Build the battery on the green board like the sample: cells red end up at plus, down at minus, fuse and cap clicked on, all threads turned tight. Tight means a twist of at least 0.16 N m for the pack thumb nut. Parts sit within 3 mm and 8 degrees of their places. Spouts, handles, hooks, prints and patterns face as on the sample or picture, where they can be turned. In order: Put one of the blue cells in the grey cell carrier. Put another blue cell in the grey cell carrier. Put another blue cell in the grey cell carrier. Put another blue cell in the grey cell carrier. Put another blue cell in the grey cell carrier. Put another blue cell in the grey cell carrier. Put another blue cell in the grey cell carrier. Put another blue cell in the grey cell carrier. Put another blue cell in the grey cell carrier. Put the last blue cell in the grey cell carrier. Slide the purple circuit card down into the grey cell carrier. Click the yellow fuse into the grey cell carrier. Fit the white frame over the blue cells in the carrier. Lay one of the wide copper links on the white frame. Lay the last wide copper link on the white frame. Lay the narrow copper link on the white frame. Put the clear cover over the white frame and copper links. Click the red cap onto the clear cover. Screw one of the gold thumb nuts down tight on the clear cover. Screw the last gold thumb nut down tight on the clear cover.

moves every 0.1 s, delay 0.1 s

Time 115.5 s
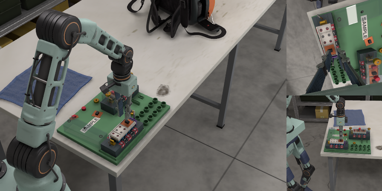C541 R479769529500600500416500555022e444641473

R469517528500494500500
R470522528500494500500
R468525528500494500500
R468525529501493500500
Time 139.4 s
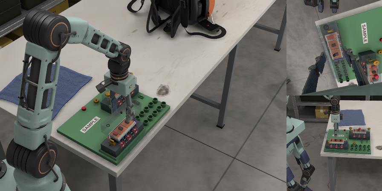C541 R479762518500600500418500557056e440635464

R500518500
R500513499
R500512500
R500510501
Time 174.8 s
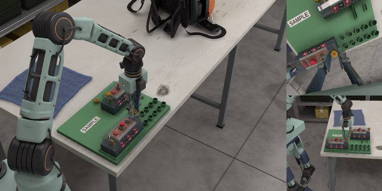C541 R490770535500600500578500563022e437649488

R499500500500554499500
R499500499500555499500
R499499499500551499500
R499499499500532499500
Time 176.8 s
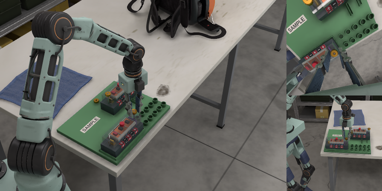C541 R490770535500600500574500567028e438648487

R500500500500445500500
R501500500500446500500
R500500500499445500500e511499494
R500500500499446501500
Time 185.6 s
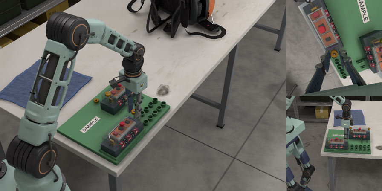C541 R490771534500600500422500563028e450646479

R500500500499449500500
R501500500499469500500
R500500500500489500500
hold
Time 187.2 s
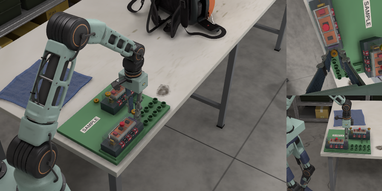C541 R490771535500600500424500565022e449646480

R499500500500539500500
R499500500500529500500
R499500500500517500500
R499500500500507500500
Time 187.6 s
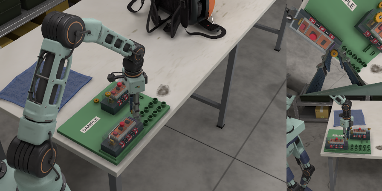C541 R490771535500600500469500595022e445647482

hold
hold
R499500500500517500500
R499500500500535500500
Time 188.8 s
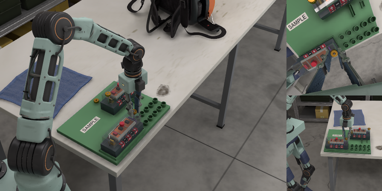C541 R490771535500600500581500559022e437649488

R500500500500507499500
hold
R500500500500500500500
hold
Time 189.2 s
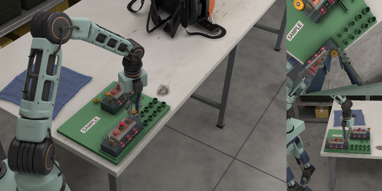C541 R490771535500600500589500546022e436650489

hold
R500500500500500500510
R500500500500500500506
hold
hold
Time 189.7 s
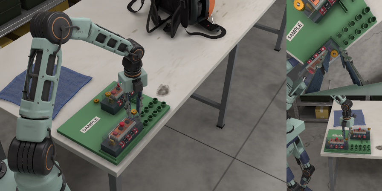C541 R490771535500600500589500546030e436650489

R500500500500496500500
R500500500500477500500
R500500500500457500500
R501499499500448500500
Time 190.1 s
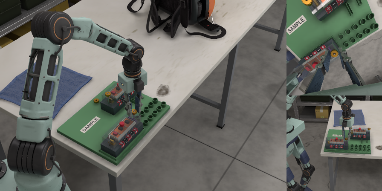C541 R490771535500600500576500565028e437649488

R500500500500445501500
R500500500500445501500
R501500501500445500500
R500500500500445500500
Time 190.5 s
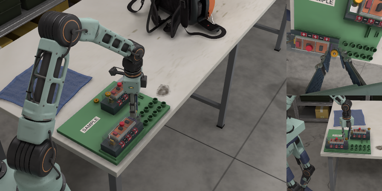C541 R490771535500600500503500600028e443647484

R500500500499445500500
R500500500499446500500e510499494
R500500500500446501500
R500500500500445501500
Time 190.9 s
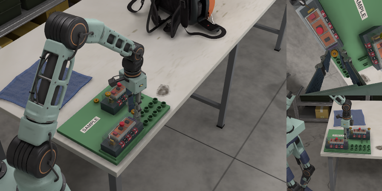C541 R490771535500600500428500570028e448646480

R501500500500446500500
R500500500500445500500
R500500500500445500500
R500500500499446500500
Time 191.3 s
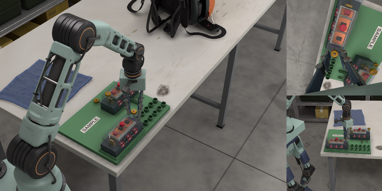C541 R490771535500600500400500493028e454646476

R500500500499446500500
R500500500500446501500
R500500500500445501500
R500500500500446500500
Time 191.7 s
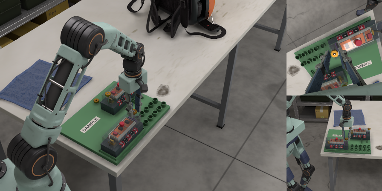C541 R490771535500600500437500422028e460647472

R500500500500449500500
R500500500500468500500
R500500500500489500500
hold
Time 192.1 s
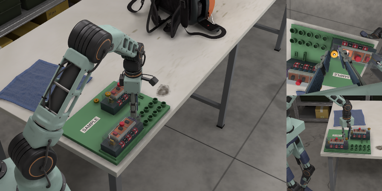C541 R490771535500600500491500400028e465648469

R500500500500500500488
hold
hold
hold
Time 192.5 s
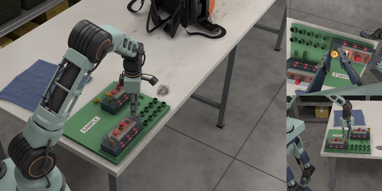C541 R490771535500600500492500400023e465648469

R500500500500503500500
R500500500500519500492e492498505
R500500500500535500500
R500500500500543500500
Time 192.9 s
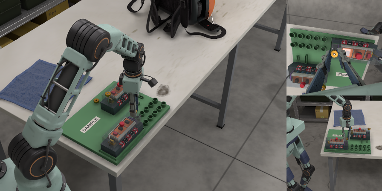C541 R490771535500600500473500404022e464647470

R500500500500544500500
R500500500500544500500
R500500500500544499500
R500500501500544499500
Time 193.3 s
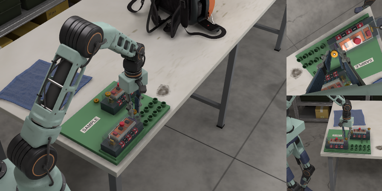C541 R490771534500600500419500441022e459647473

R500500501500544500500
R501500500500544500500
R501500500500543500500
R500500500500532499500
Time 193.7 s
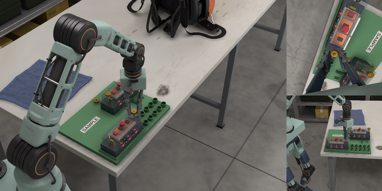C541 R490771534500600500400500502023e455646476

R500500500500519499500
R501500500500508500500
hold
R501500500500501500500
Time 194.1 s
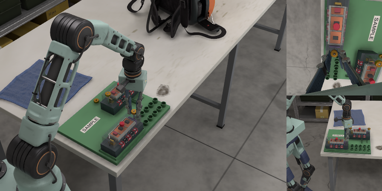C541 R490771535500600500404500527022e452646478

hold
R500500500501501500510
R500500500501501500506
hold
R500500500
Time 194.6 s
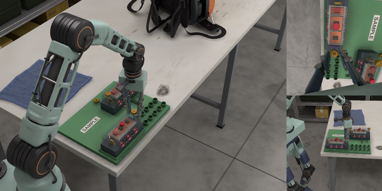C541 R490771535500600500404500528029e452646477

hold
hold
R500491500
R499482501500499500505
R496481503500497500500
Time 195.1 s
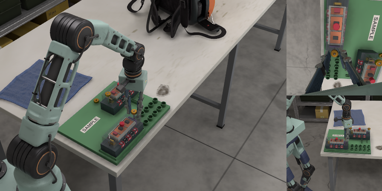C541 R490769535500600500404500528028e452645477

R491486508499494500500
R483491516499489500500
R476495522500484500500
R473497524500481500500
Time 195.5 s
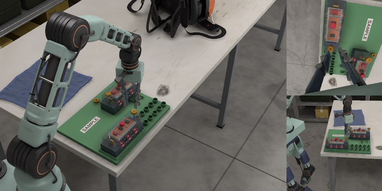C541 R486763538500600500402500518033e450644476

R473499525500481500500
R473500526500481500500
R473501525500481500500
R473501525500481500500
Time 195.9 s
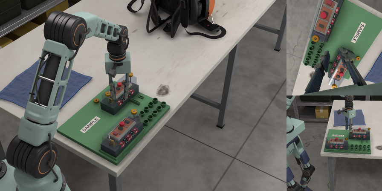C541 R474762549500600500401500489033e447646480

R473501525500482500500
R473503525500482500500
R473504525501481501500
R473507525501481501500
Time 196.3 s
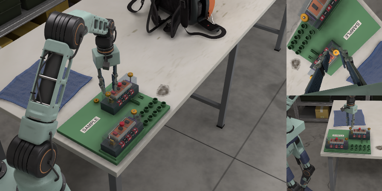C541 R463763561500600500408500462033e446650486

R473511525500482500500
R475519523500483500500
R478526520500485500500e493519520
R487532513501490500500
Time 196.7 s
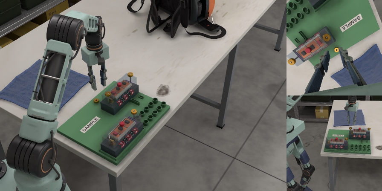C541 R451768571500600499422499438033e444657494

R493535506501495500500
R499533501
R500527500
R500516500
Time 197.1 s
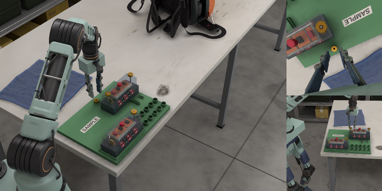C541 R447782575500600500428500430033e443665502

hold
R500499500
hold
R500501500
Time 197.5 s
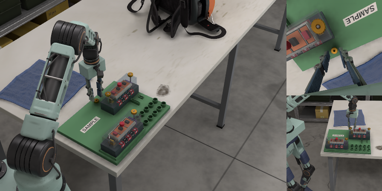C541 R447786575500600500428500430033e444667503

R500505500
R500509500
R500512500
R500513500
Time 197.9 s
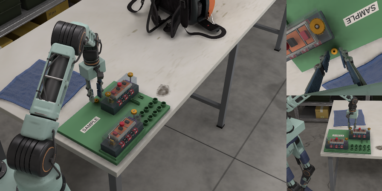C541 R447788575500600500428500430033e444668503

R500509500
hold
hold
R500500500500500500483
hold
